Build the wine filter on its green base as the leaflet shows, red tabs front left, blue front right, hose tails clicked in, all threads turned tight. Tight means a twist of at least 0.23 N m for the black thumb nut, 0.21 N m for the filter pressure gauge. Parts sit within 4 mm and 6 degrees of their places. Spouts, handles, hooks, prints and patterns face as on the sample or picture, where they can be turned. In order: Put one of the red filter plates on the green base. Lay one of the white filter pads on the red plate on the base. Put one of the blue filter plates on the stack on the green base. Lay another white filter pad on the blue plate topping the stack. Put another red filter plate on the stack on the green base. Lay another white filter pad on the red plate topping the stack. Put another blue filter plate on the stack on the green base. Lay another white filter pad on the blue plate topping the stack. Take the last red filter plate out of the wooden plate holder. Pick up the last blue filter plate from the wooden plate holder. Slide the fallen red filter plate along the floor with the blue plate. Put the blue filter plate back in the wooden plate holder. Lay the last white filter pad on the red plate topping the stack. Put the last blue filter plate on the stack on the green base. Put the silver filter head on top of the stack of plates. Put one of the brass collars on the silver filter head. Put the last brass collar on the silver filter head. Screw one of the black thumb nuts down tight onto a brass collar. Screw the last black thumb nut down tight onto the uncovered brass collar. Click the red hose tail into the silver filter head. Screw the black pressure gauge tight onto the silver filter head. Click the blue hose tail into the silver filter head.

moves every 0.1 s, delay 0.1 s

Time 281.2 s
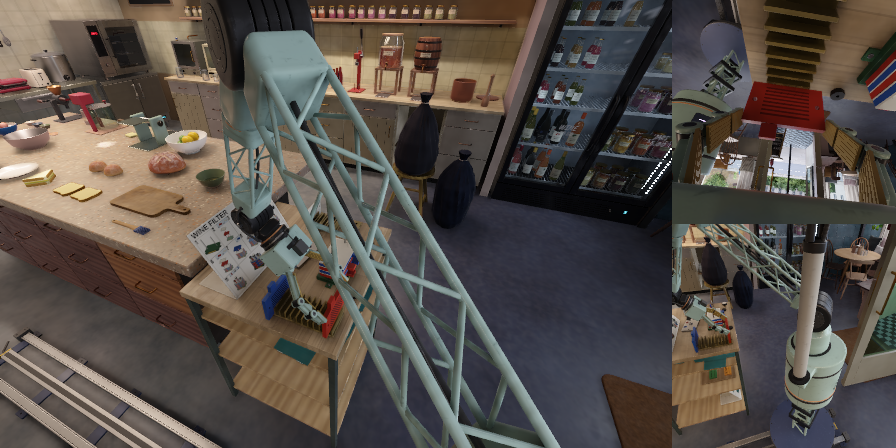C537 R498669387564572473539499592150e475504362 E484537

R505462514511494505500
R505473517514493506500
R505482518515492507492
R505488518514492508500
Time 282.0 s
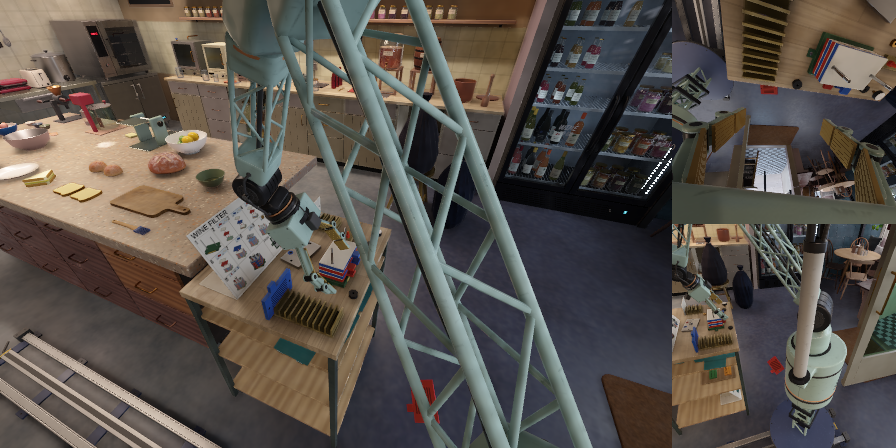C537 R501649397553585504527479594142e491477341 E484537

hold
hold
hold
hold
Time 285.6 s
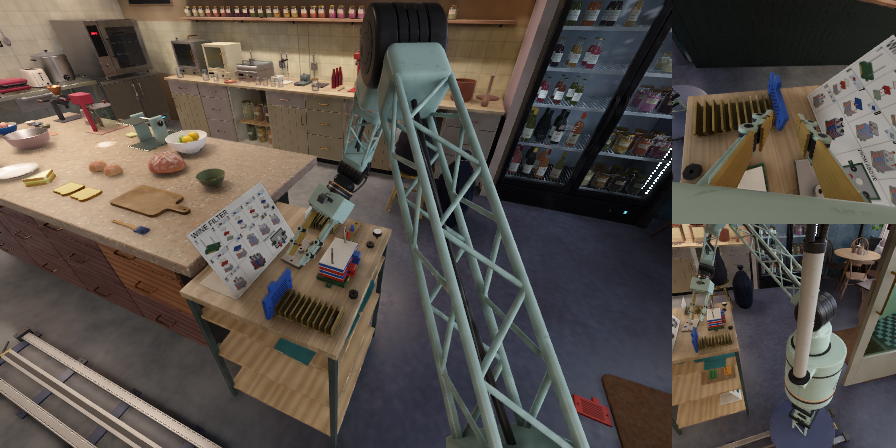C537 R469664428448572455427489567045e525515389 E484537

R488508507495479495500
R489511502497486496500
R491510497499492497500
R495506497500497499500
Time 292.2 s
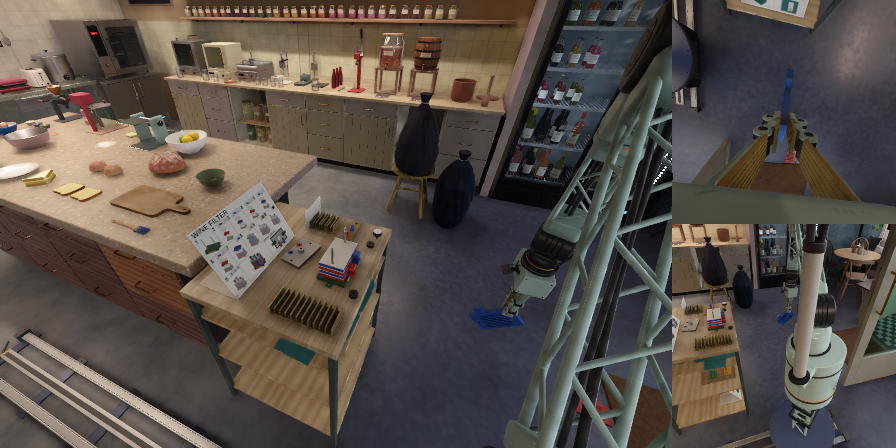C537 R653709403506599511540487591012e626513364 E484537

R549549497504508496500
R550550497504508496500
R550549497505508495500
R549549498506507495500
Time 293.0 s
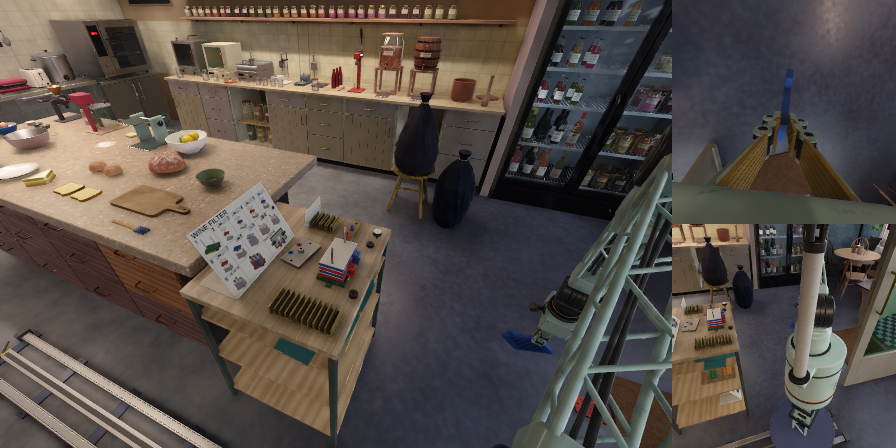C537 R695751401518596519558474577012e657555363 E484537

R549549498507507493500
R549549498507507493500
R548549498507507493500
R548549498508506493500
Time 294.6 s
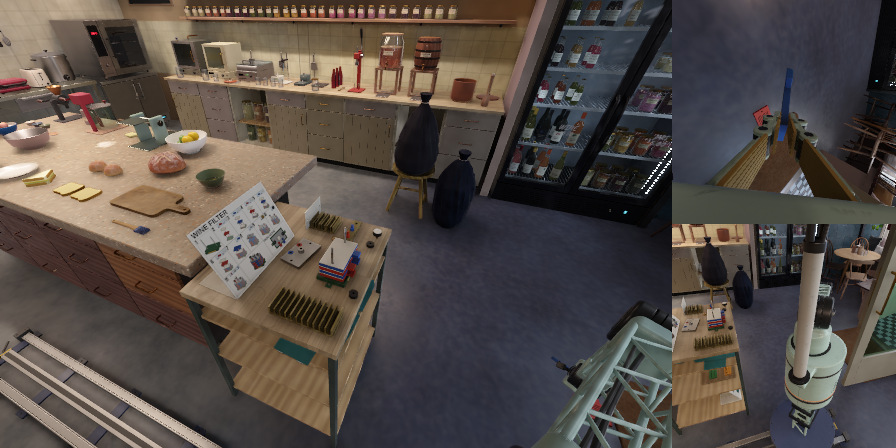C537 R763817397555574539560432543012e678646339 E484537

R500500500501500499500
R500500500
B498497500
B491489500
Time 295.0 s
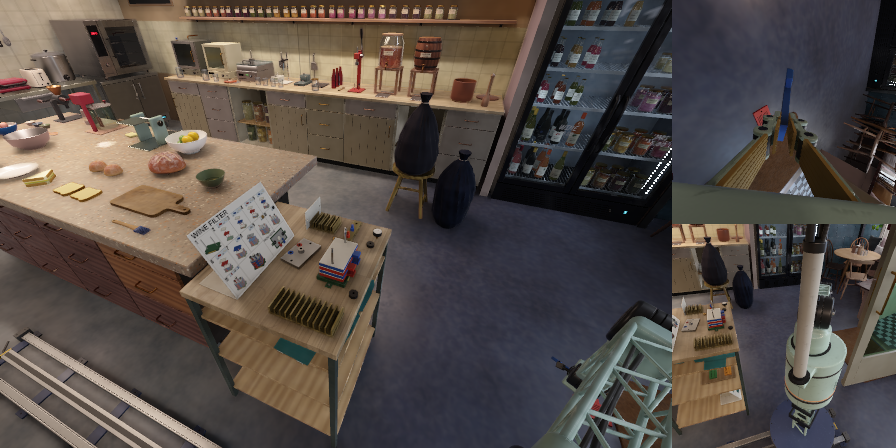C537 R763818397556573539560432542012e678647339 E484537

B481477500
B472466500
B466459500
B464456500
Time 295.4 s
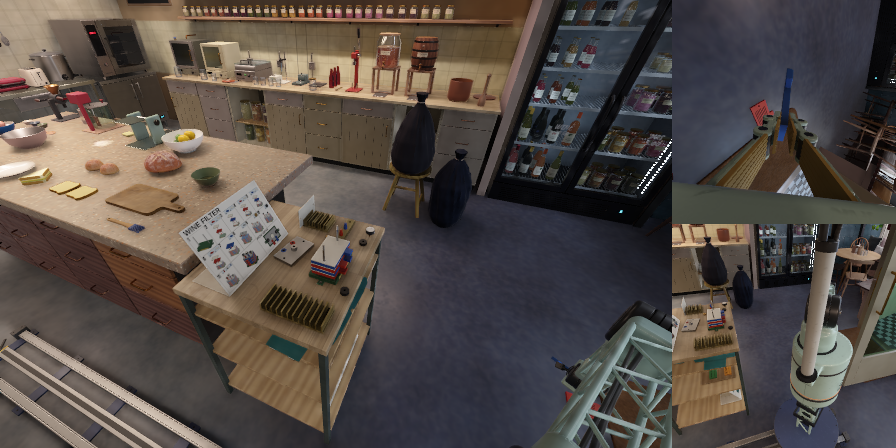C537 R763818397556573539560432542012e678647339 E484537

B465457500
B469462500
B476471500
B485482500
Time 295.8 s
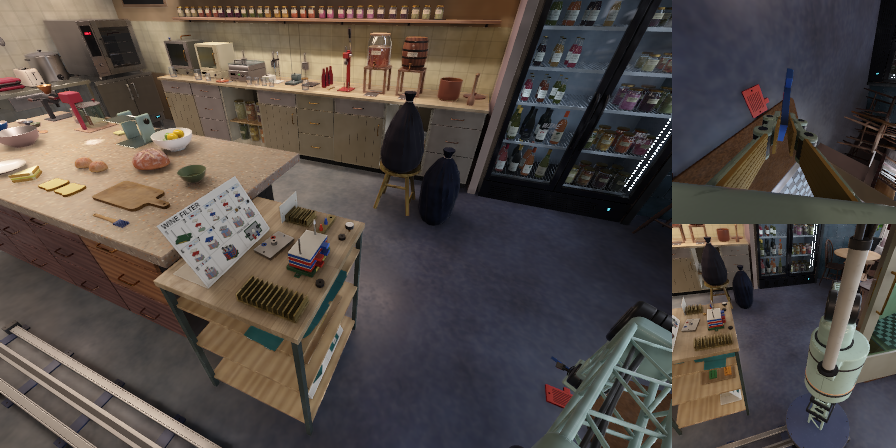C537 R763818397555573539560432542012e678647339 E484537

hold
hold
hold
hold
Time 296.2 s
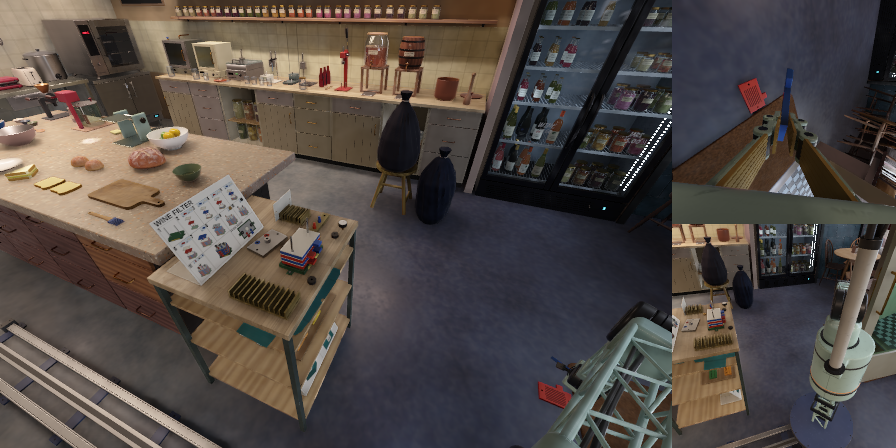C537 R763818397555573539560432542012e678647339 E484537

hold
hold
hold
hold
R500501500
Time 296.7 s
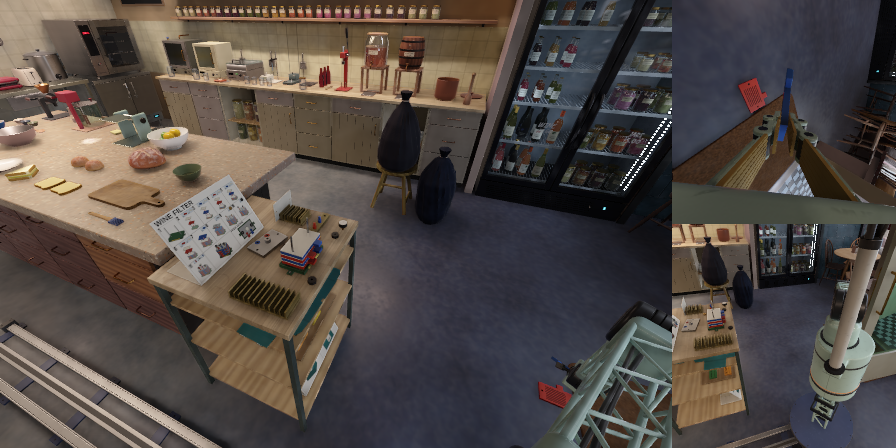C537 R763818397556573539560432542012e678647339 E484537

R500505500e500505500
R500511500e500511500
R499517500e500517500
R500521500e500522500
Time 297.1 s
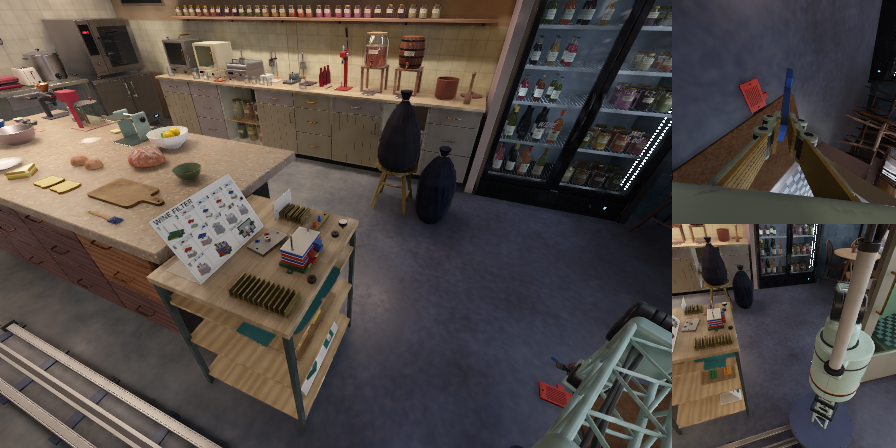C537 R763818397555574539560432543012e678647339 E484537

R500526500e499526499
R500526500e499527499
R500522500e500523500
R500521500e500521500
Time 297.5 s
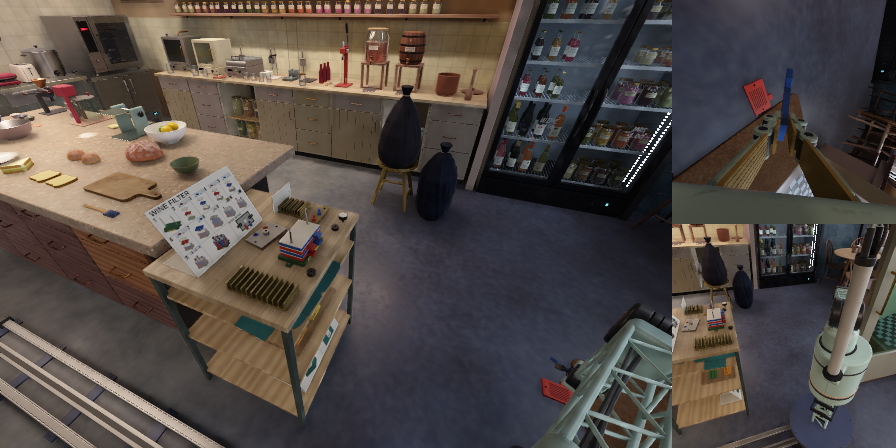C537 R763819397556573539560432543012e677649339 E484537

R500521500e500521500
R500521500e500521500
R500520500e500520500
R500521500e500520500
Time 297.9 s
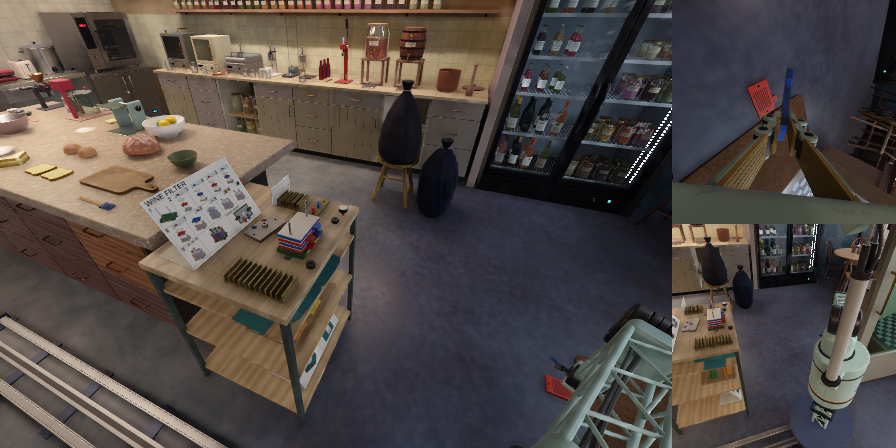C537 R763819397556573539560432542012e677649339 E484537

R500522500e500522500
R500522500e500522500
R500521500e500522500
R500521500e500521500
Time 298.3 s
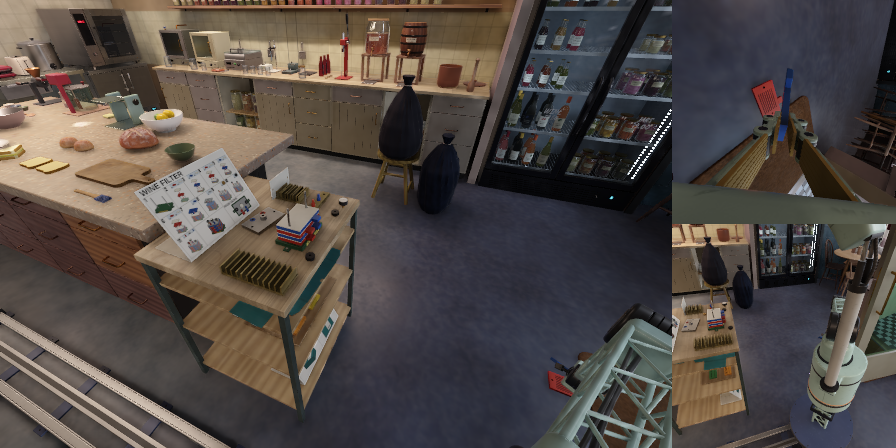C537 R763819397556573539560432542012e677649339 E484537

R500521500e500521500
R500522500e500522500
R500522500e500522500
R500519499e501519500
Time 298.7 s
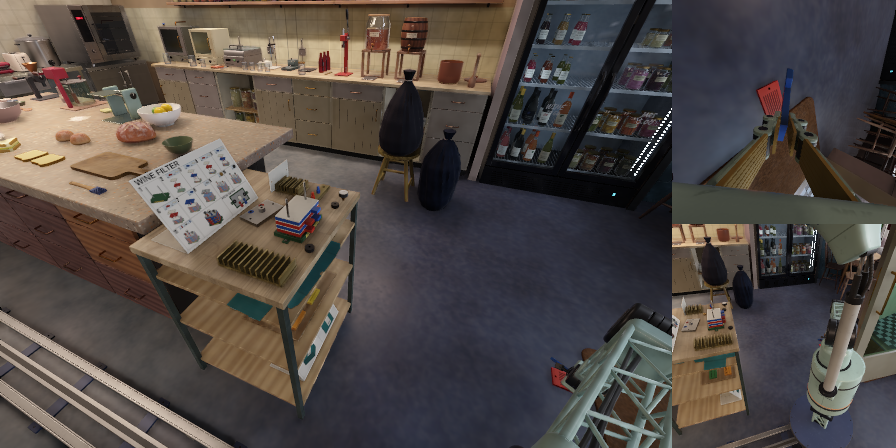C537 R763819397556573539560432542012e677649339 E484537

R500514499e502514501
R500509500e502508501
hold
hold
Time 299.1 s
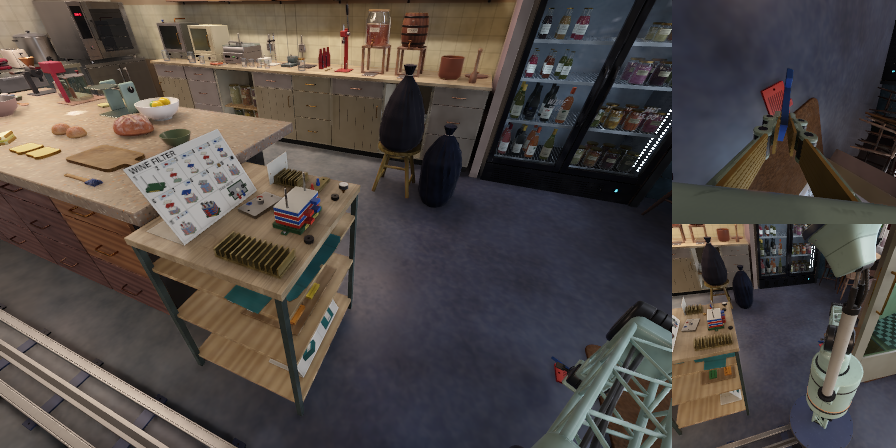C537 R763817397556573539560432542012e678646339 E484537

R500500500
hold
hold
R500508501
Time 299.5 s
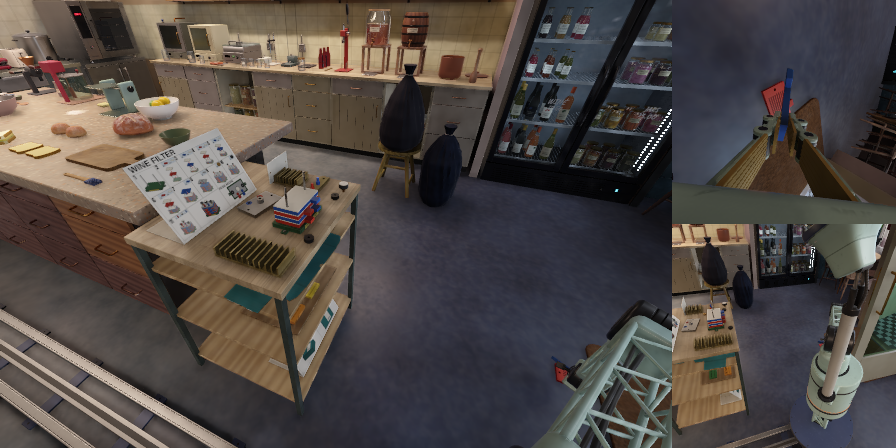C537 R763817397556573539560432542012e678646339 E484537

R501517503
R501524504
R501524505
R500521503
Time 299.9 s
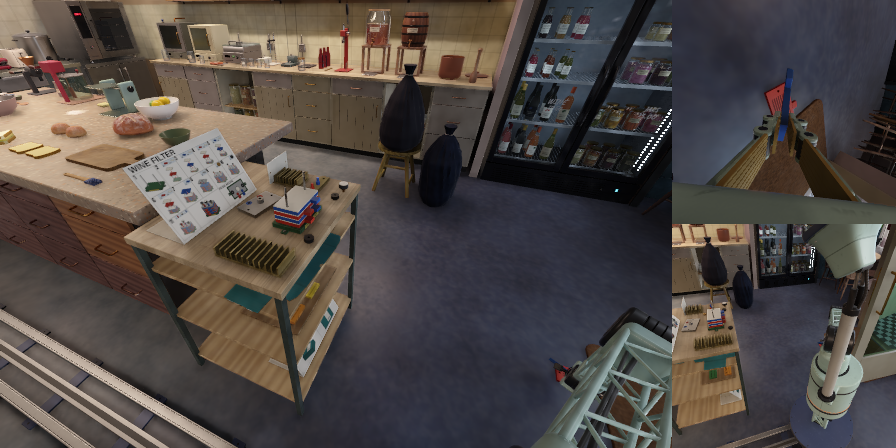C537 R764823398555574539560433543012e676654339 E484537

R500515502
R500509501
R498507500
R495504498
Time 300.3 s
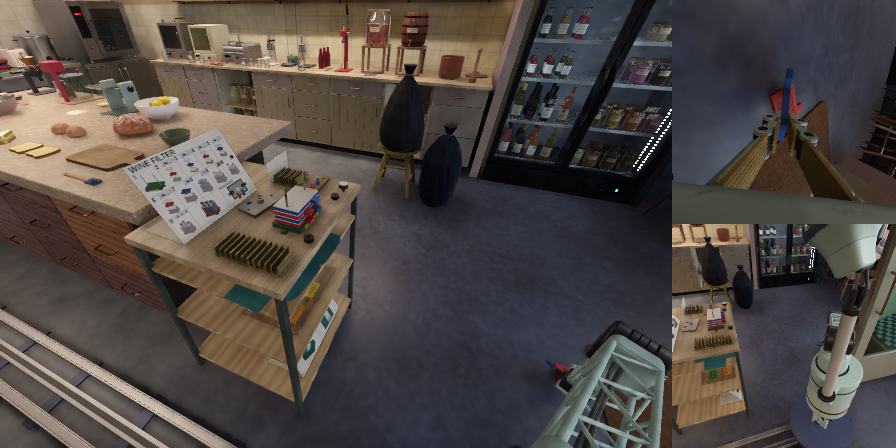C537 R764831399556573539560432542012e673663337 E484537

R491502496
R488501495
R486501494
R479501491
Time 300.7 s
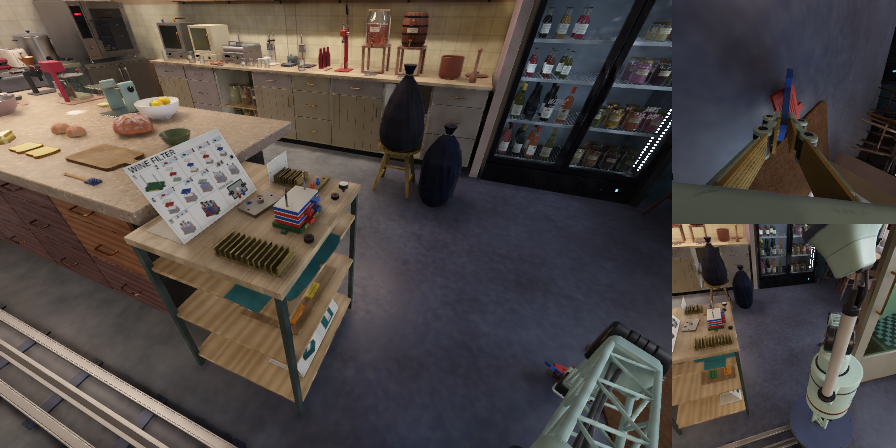C537 R761832398557571540558430541012e672663338 E484537

R472501487
R469501486
R471500487
R471499486
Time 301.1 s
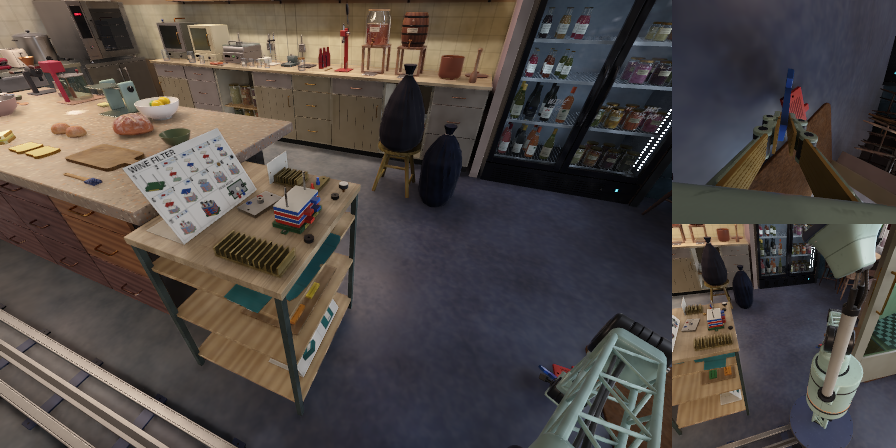C537 R749832393557572540559431542012e673658340 E484537

R470500486
R470500486
R471500486
R471500486
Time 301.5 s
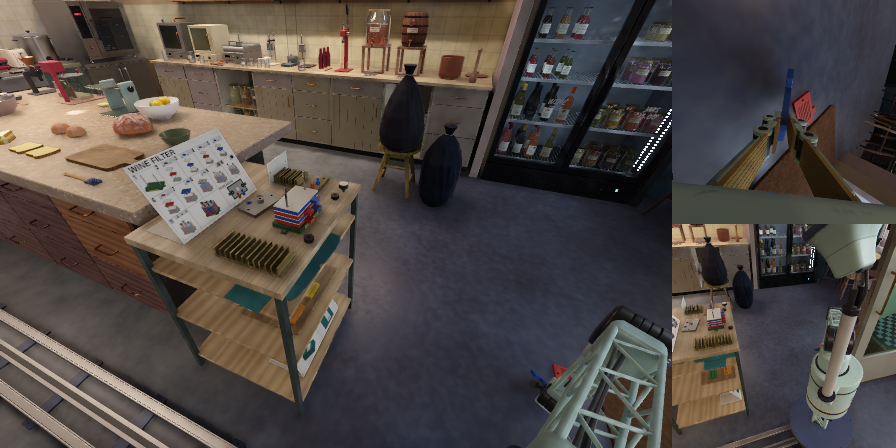C537 R736832387556573539559431542012e673654342 E484537

R470500486
R470500486
R470500486
R470500486
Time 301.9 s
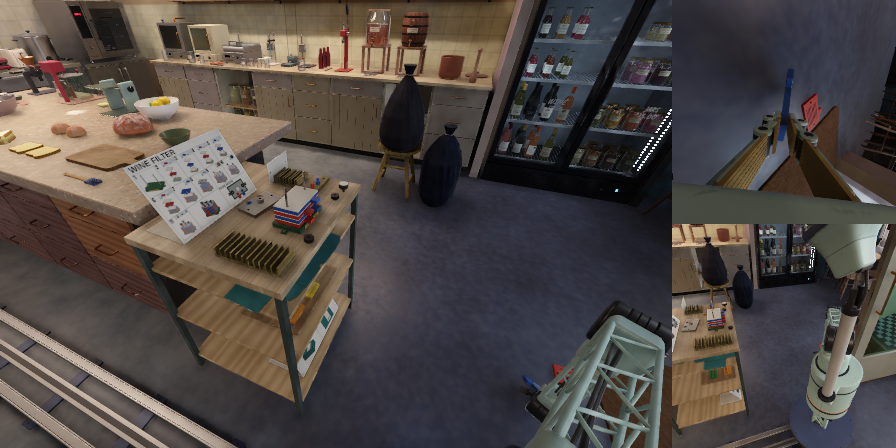C537 R723832380556573539559432542012e672652345 E484537

R470500486
R469500486
R470501486
R470501486
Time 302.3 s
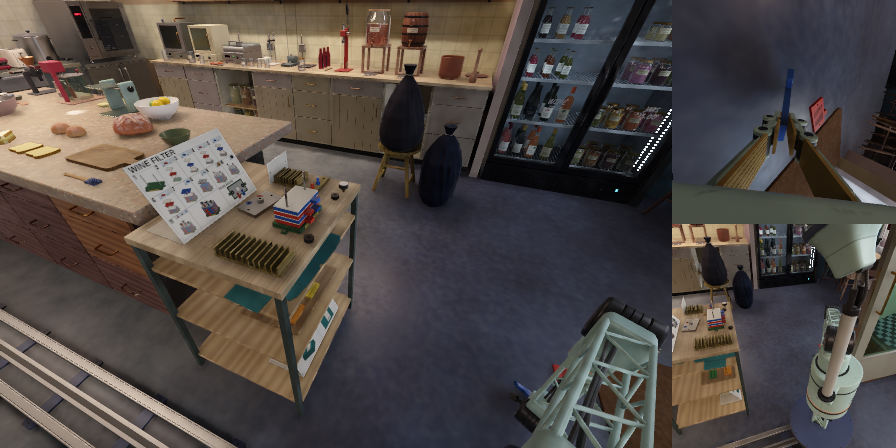C537 R709832374556573539560432542012e670652347 E484537

R470500486
R470500486
R470500486
R469500486
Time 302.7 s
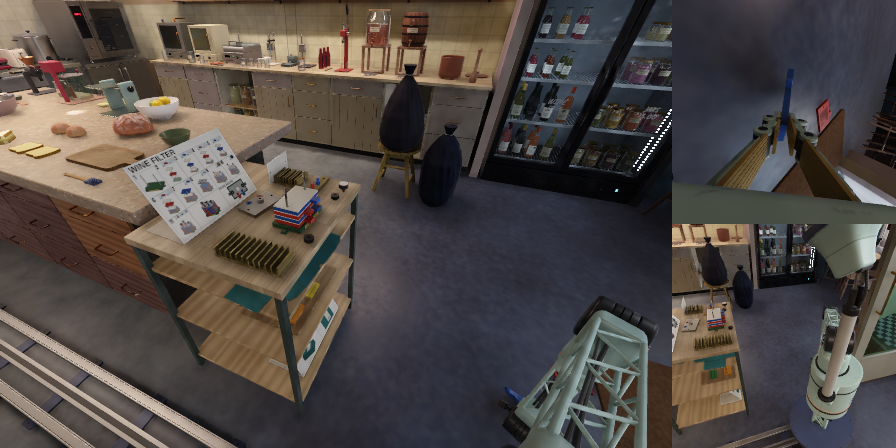C537 R696832368556573539560432542012e668655350 E484537

R469500486
R470501486
R470501486
R470501485
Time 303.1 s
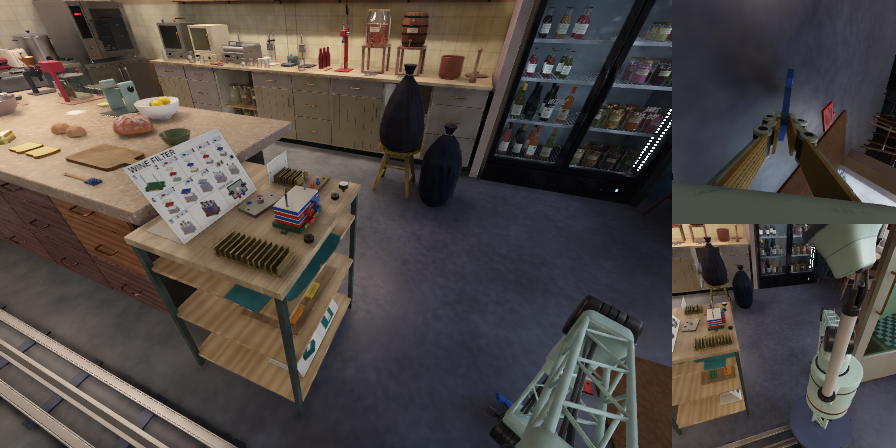C537 R683832362556573539560432542012e664658352 E484537

R471500486
R474500488
R478500490
R488500495
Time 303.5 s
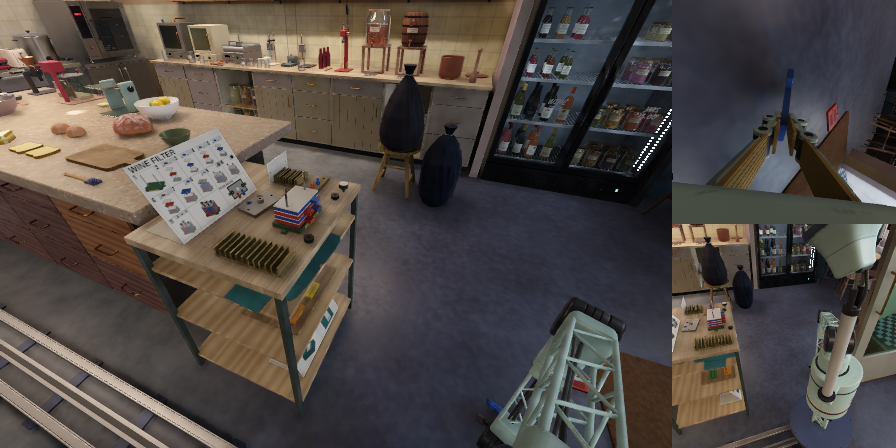C537 R670832356556573539560432542012e659663355 E484537

R496500499
R500500500
hold
hold
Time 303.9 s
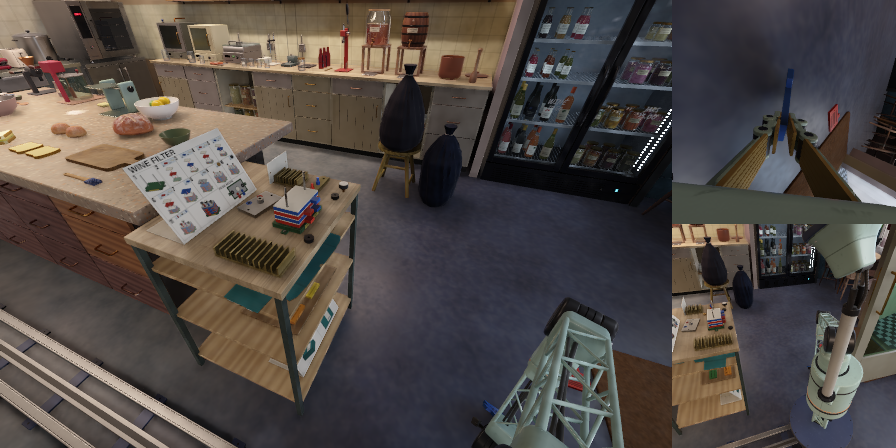C537 R667832355556573539560432542012e657664356 E484537

hold
R509498504
R521497508500500500500
R533496512
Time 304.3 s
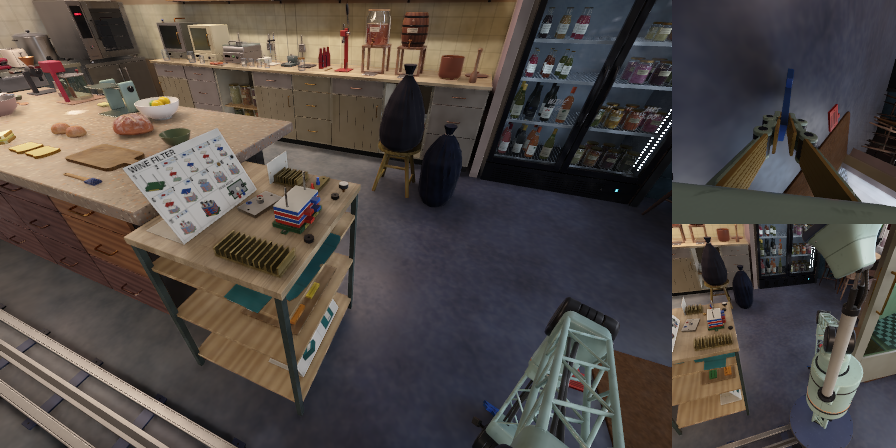C537 R668832355556573539559432542012e658663356 E484537

R542494515500500501500
R547493517500499502500
R549492518
R548492518500500501500
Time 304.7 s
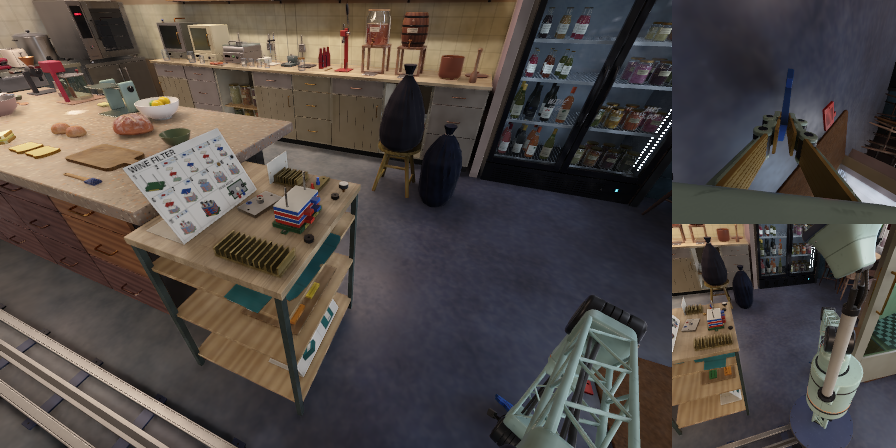C537 R686830361555574539560433543012e667655351 E484537

R548492517
R548493517499500501500
R548493518
R548492518
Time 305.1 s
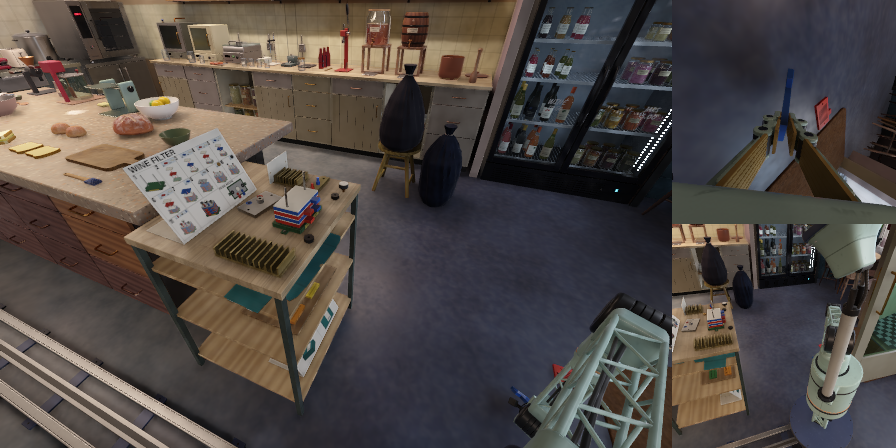C537 R707828369553576538562435544012e674646345 E484537

R548492518500500500500
R548493519
R547495521
R545497523501500500500
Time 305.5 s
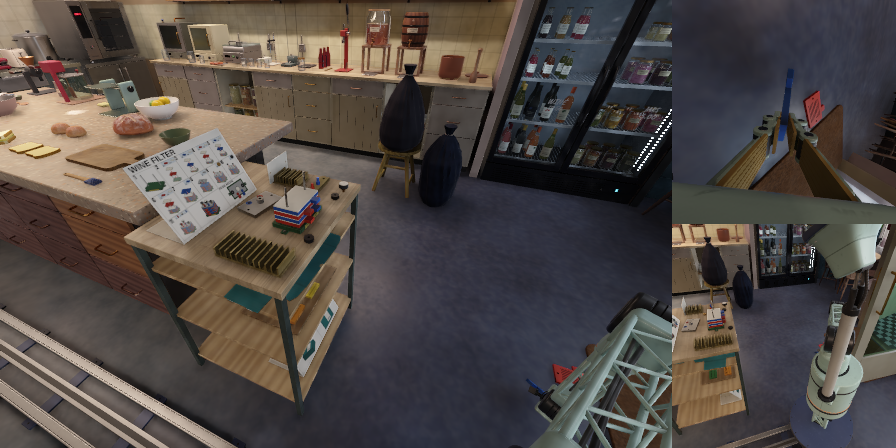C537 R728825377551578537563437546012e678642341 E484537

R544499524
R541501525
R538502525
R535503525
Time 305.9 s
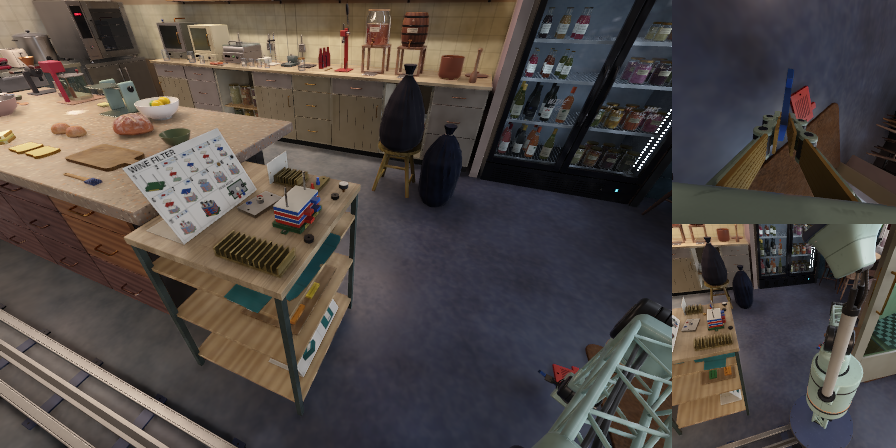C537 R747825387550579537564438546012e679645339 E484537

R532504524501500498500
R526504521
R518502515
R508501508
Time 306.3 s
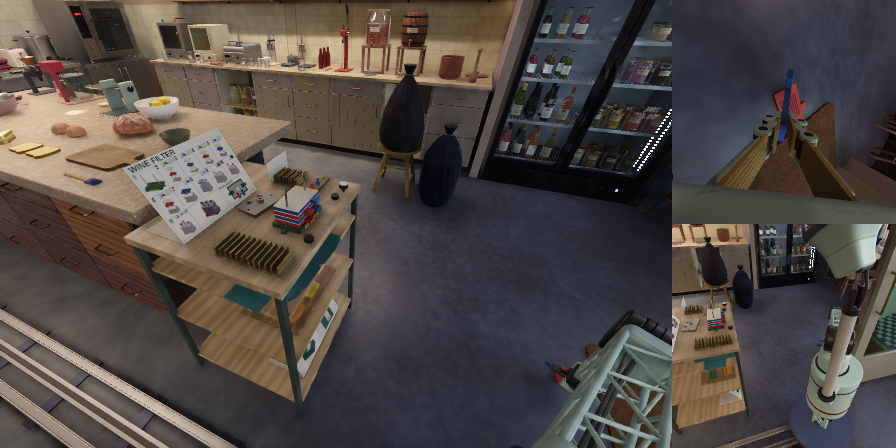C537 R762827397549579536564439547012e676654338 E484537

hold
hold
R499500500
hold
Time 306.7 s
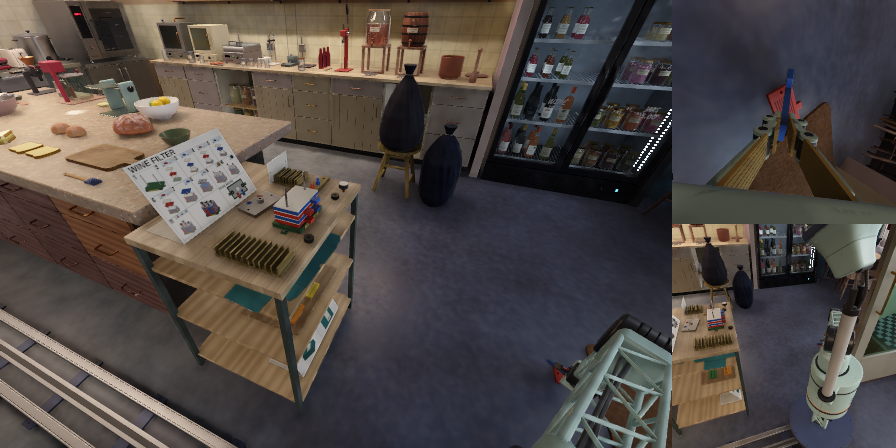C537 R764827399551578537563437546012e675657338 E484537

hold
R497503499
R494507498
R495508498
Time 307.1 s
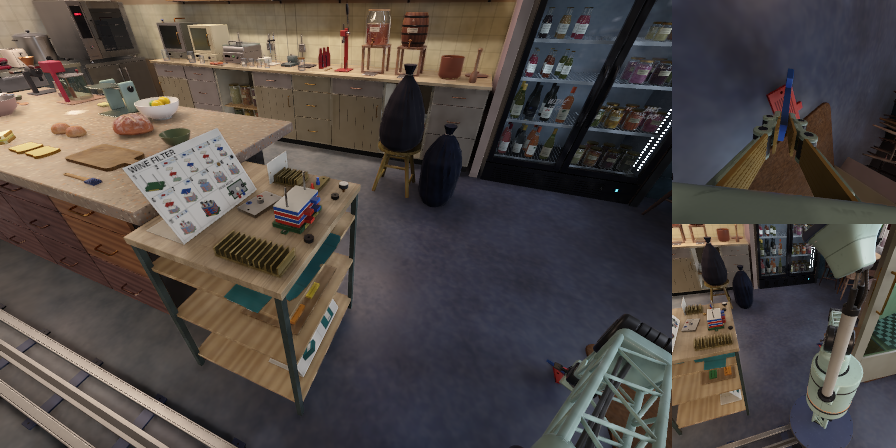C537 R764828399551578537563437546012e675657338 E484537

R498506499
R499504500
R498504499
R498503498
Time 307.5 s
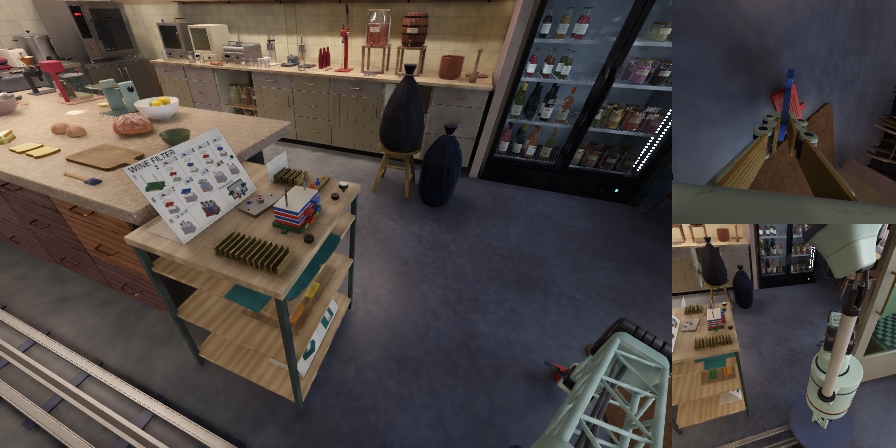C537 R762830399552577538562436545012e674660337 E484537

hold
hold
R496502498
R494502497
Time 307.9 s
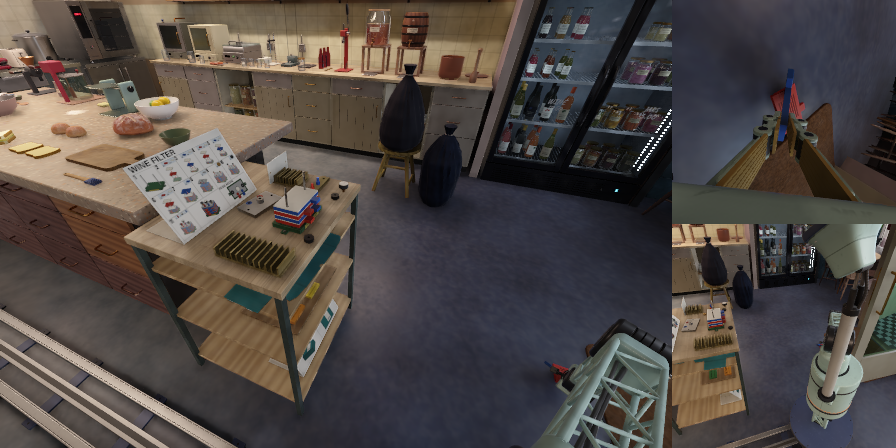C537 R762831398552576538562435545012e674661337 E484537

R492502496
R493501497
R493501497
R493501497
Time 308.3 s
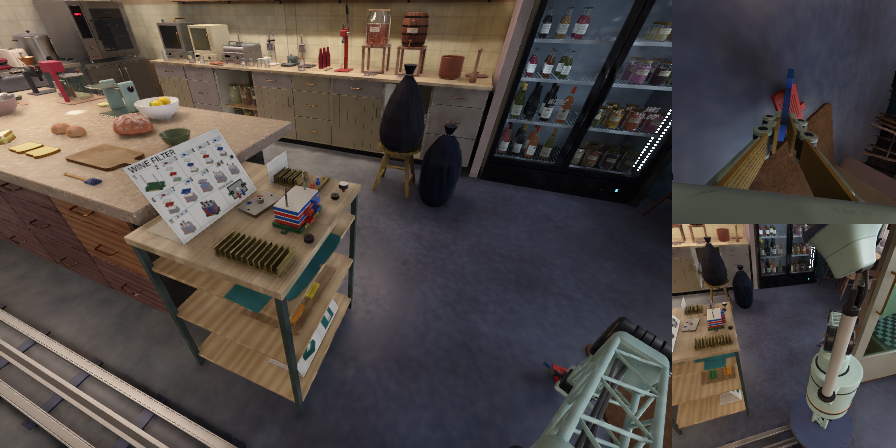C537 R760831397553576538561434544012e674660338 E484537

R492501497
R492501497
R493502497
R493502497
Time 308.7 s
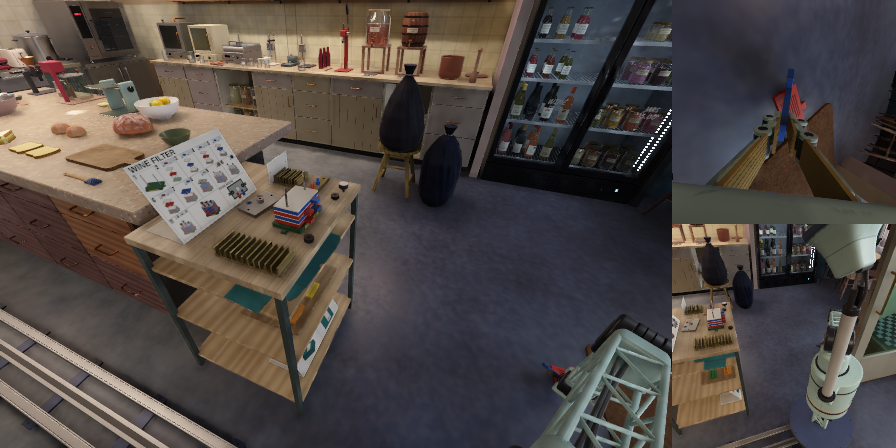C537 R757831396553576538561434544013e674658339 E484537

hold
hold
hold
R499493500
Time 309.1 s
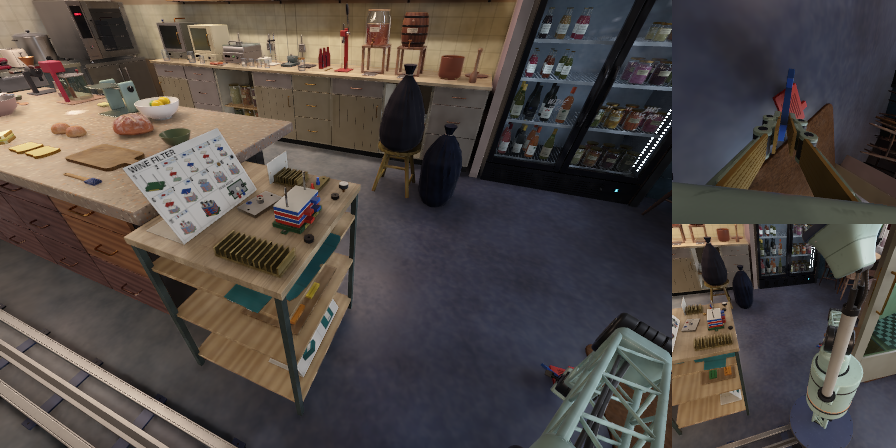C537 R755831395553576539561435544012e675657339 E484537

R500485501497499502500
R507483506495497499500
R513488510494496495500
R515494512494495493500
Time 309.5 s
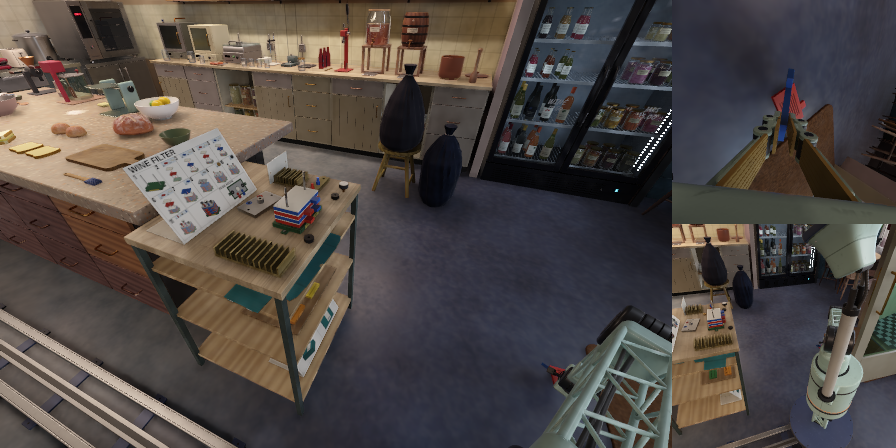C537 R756826396551578536561437548012e676651340 E484537

R514496512494495492500
R515498512493494492500
R516498513493494492500
R517497514494494492500
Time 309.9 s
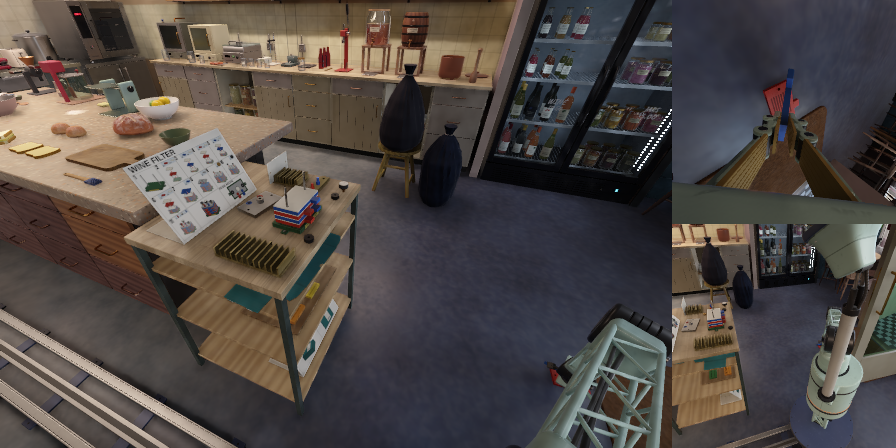C537 R762825401555577532551438560012e672654343 E484537

R517497514494494492500
R518497514494494491500
R518497514494494491500
R516500512495494493500
